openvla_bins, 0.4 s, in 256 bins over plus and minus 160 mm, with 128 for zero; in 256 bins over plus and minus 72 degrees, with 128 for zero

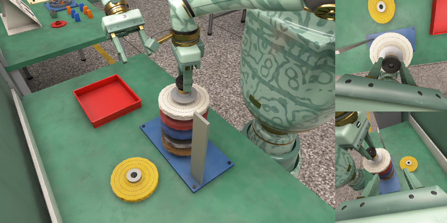R -90 -163 676, 39 92 1, -87 37 -34, 66. L 46 -82 643, 5 71 70, -21 -68 71, 45. Base. Camera 675, -4 -72 -70

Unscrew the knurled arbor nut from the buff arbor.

128 128 128 128 128 128 153 128 128 128 124 63 63 80 128 128 128
